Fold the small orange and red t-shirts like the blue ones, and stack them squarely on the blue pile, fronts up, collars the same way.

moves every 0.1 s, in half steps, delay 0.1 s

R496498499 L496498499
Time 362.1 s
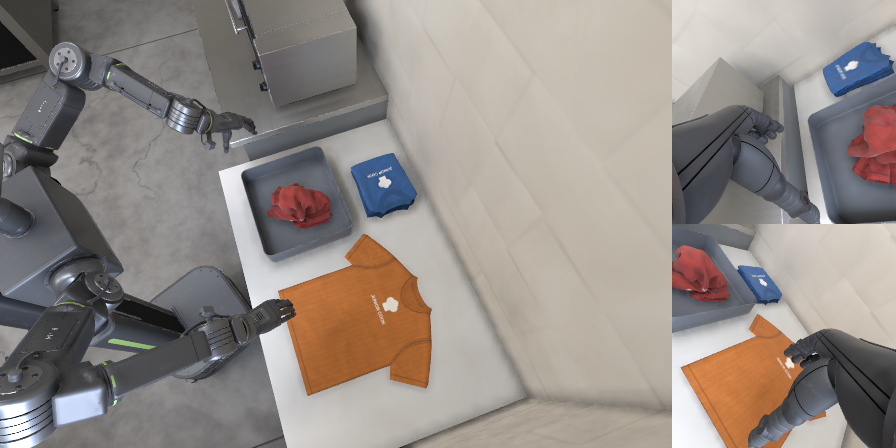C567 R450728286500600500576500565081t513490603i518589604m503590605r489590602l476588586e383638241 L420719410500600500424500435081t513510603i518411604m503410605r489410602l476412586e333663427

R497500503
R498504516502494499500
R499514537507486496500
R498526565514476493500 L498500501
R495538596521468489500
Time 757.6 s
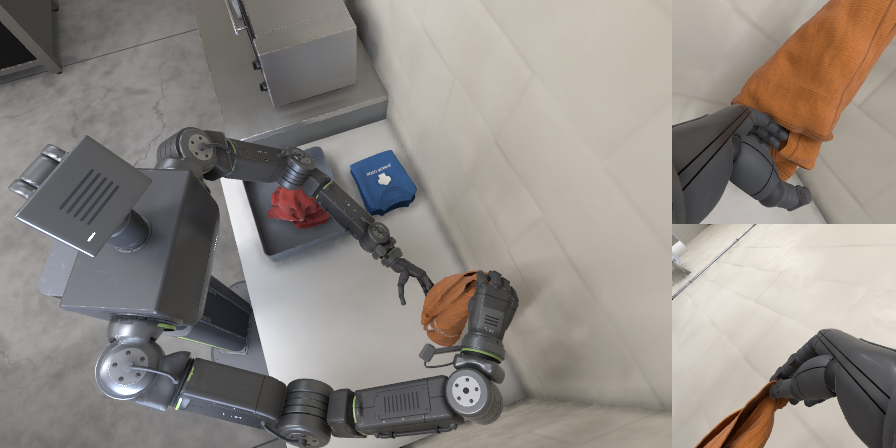C567 R559663292525564573521423561000t512534606i518543606m502541606r489538602l477540592e479684237 L542744301509521403400499490068t512501604i518420605m503420605r489420602l477421590e457718387

L476486539502460499500t500502500
L478488532502460500500
L478490523500460500500
L480492516500460500500
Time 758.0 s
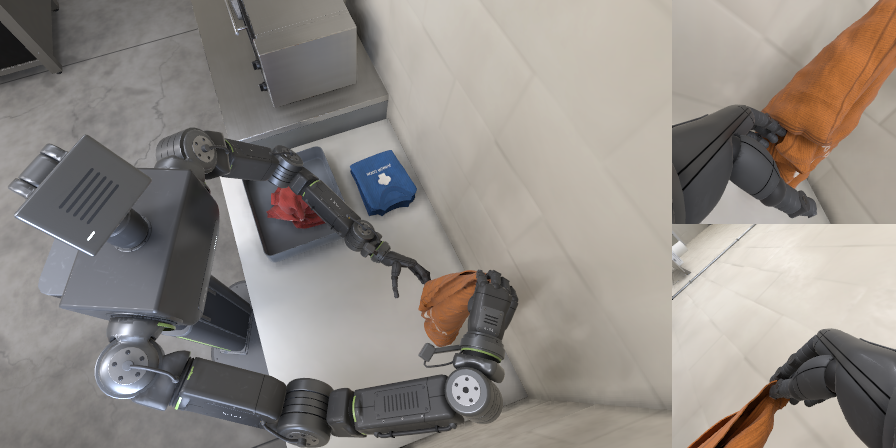C567 R559663293525564572521423561000t512534606i518543606m502541606r489538602l477540592e479684237 L540743307527523406404500472075t512505604i518417605m503417605r489417602l477419589e450722389

L478492513500460500500e447540464
L479492509500460500500
L478490507500460500500
L479492503500458500500
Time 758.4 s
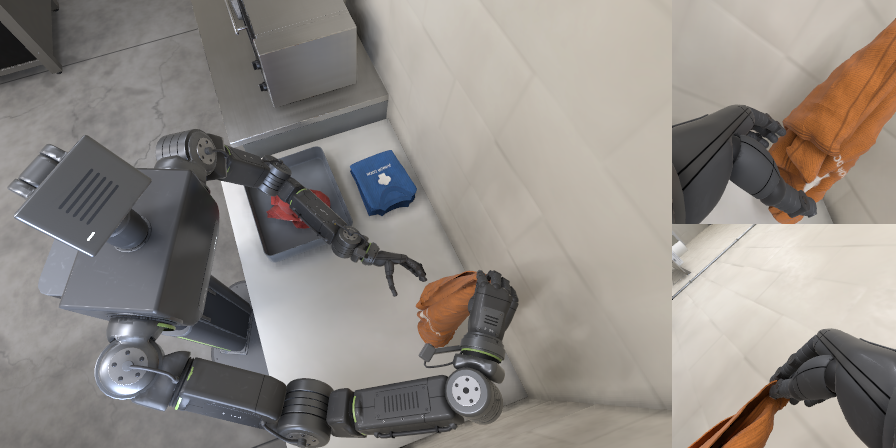C567 R559663292525564573521423561000t512534606i518543606m502541606r489538602l477540592e479684237 L537742310546523414412500453075t512504604i518417605m503417605r489417602l477419589e441728385

L477492501500458500500
L478494499500458500500e461528433
L477494494500460500500e472520440
L476496490502460500500e478516437
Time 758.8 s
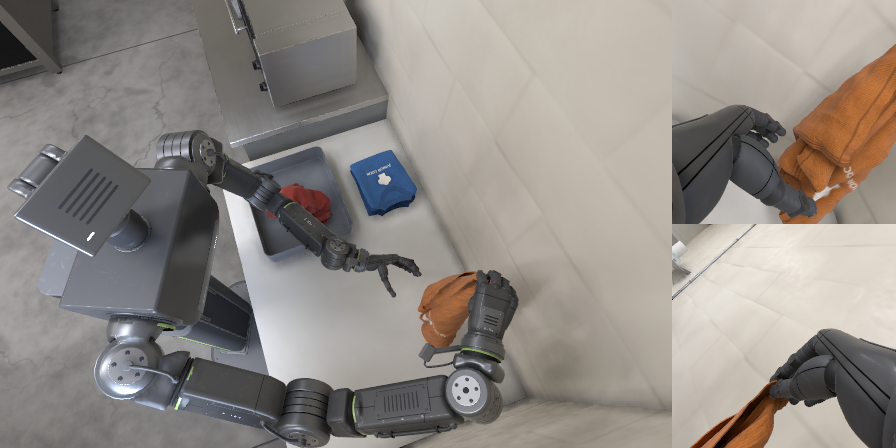C567 R559663293525564573521423561000t512534606i518543606m502541606r489538602l477540592e479684237 L535741311564523426424500435075t512504604i518417605m503417605r489417602l477419589e433734376

L474496488502460500500e479514433
L477496486500466500500
L481496487500472500500
L486498490500482500500
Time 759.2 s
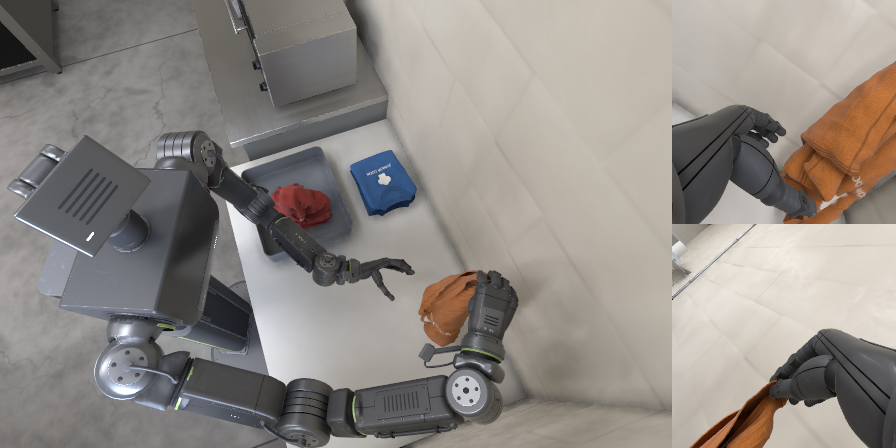C567 R559663292525564573521423561000t512534606i518543606m502541607r489538602l477540592e479684237 L532740310577524441440500420075t512504604i518417605m503417605r489417602l477419589e429736367

L493498496
hold
hold
L498498501
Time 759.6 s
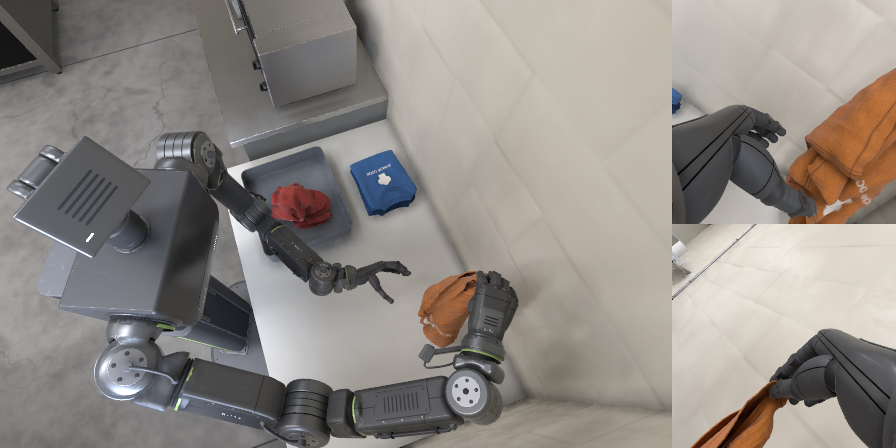C567 R559663292525564573521423561000t512534606i518543606m502541607r489538602l477540592e479684237 L531740308582524448446500416075t512504604i518417605m503417605r489417602l477419589e428737362

hold
hold
hold
hold
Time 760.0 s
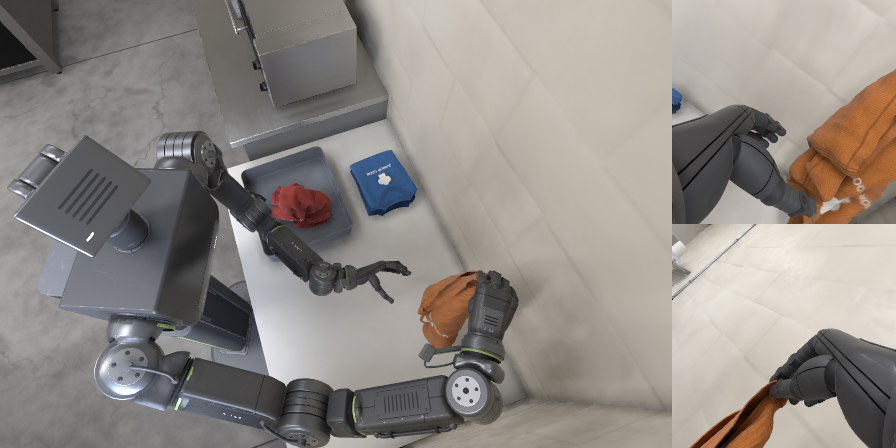C567 R559663292525564573521423561000t512534606i518543606m502541607r489538602l477540592e479684237 L531740308582524448446500416075t512504604i518417605m503417605r489417602l477419589e428737362

hold
hold
hold
hold
